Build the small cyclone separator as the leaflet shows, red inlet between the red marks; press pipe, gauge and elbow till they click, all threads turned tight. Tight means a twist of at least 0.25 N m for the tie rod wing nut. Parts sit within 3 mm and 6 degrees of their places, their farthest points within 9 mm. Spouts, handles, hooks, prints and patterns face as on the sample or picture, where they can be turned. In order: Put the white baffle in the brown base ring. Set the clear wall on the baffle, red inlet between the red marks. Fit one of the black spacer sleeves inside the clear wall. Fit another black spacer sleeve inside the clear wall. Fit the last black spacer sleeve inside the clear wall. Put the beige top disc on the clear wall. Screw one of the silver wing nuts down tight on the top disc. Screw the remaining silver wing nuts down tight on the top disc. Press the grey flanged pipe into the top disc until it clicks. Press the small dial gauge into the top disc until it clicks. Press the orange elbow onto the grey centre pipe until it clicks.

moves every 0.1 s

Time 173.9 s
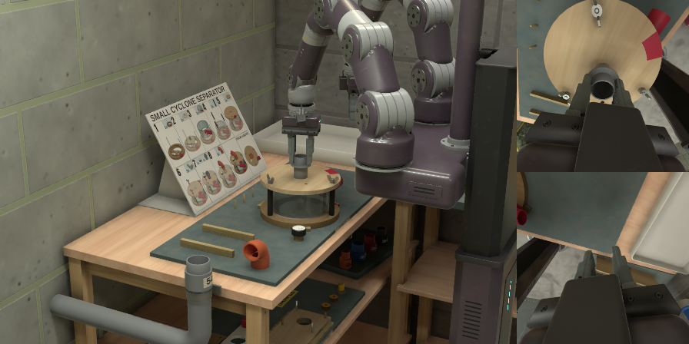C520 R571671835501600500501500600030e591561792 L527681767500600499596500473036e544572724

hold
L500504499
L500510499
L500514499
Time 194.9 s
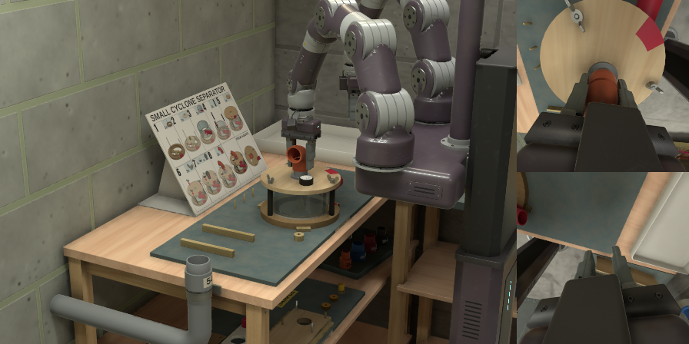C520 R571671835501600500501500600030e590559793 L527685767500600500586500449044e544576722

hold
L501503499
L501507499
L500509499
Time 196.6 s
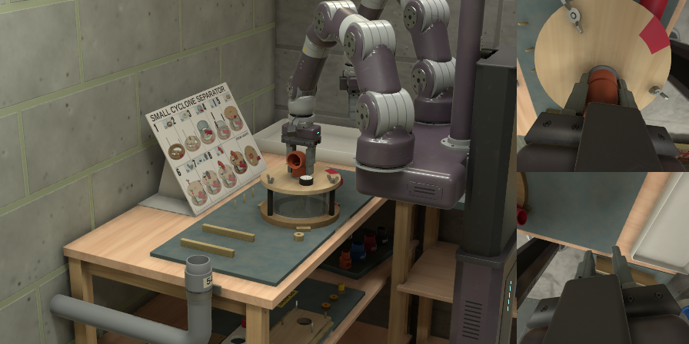C520 R571671835501600500501500600030e590559794 L527689767500600500586500449044e544579724

hold
hold
hold
L501498499500500500516
hold
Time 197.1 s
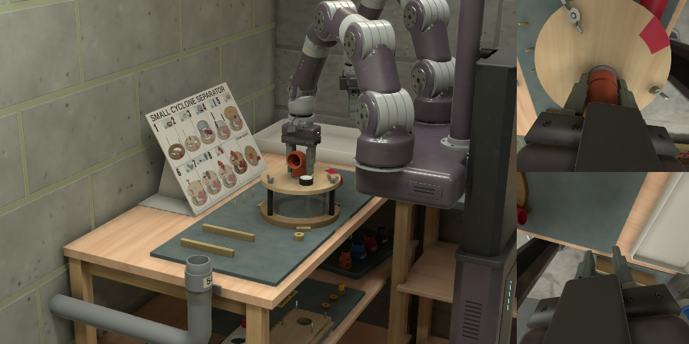C520 R571670835501600500501500600030e590559793 L527688767499600500586500449059e544579724

hold
hold
L500498499
L500492499
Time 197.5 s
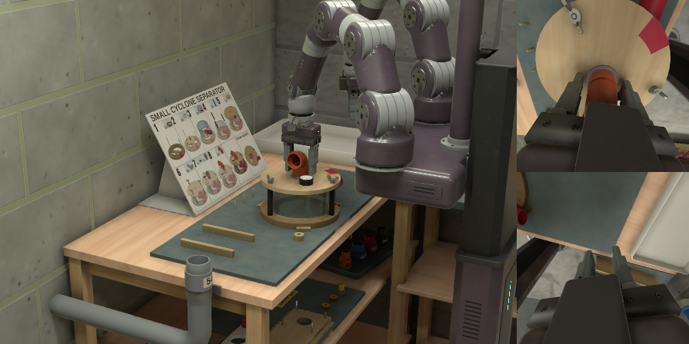C520 R571671835501600500501500600030e590559793 L527688767500600500586500449060e544578724

L501484499
L501470498
L501457497
L500450494500500499500
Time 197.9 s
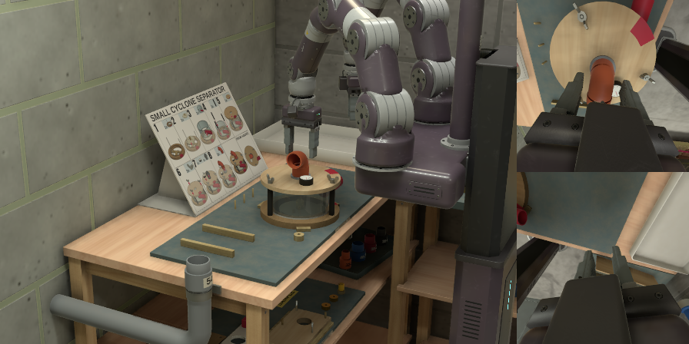C520 R571671835501600500501500600030e590559793 L527673767500600500586500449060e546571719

L499450487
L496459473
L493471459
L491480450
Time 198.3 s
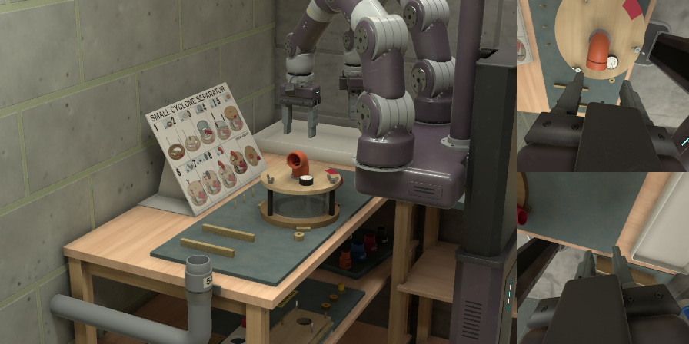C520 R571671835501600500501500600030e590559793 L525658754500600501586500449060e548559706

L491485448
L493489454
L494492462
L496494473
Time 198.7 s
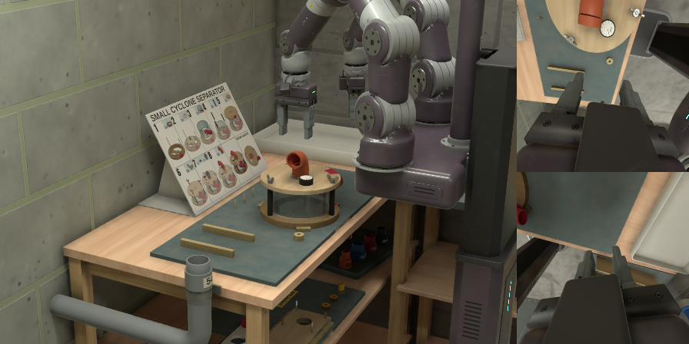C520 R571670834501600500501500600030e590559794 L521653737501600501586500449060e550552692

Re500501500 L498496483e501492492
L499498491
hold
hold
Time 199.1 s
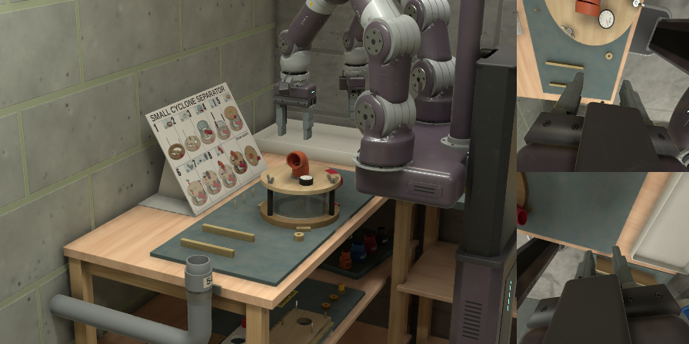C520 R571671835501600500501500600030e590559793 L521653734501600500586499449060e550550690

hold
hold
hold
hold
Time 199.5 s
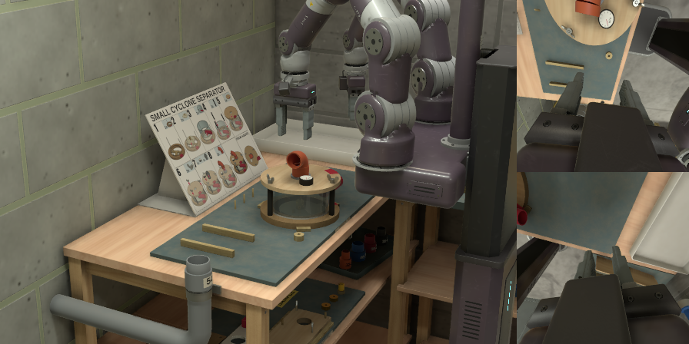C520 R571671835501600500501500600030e590559793 L521653734501600500586499449060e550550690

L500499498
hold
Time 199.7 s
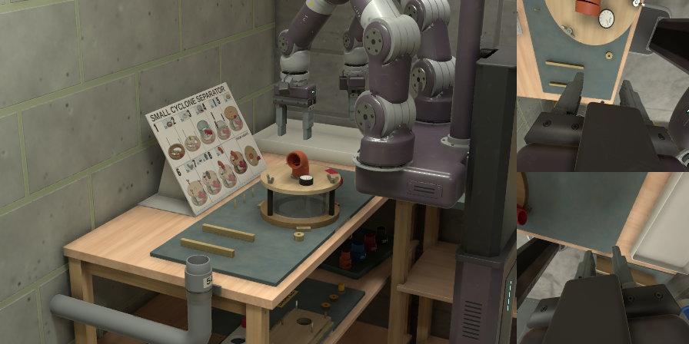C520 R571671835501600500501500600030e590559793 L521653734501600500586499449060e550550690

hold
hold
hold
hold
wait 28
done
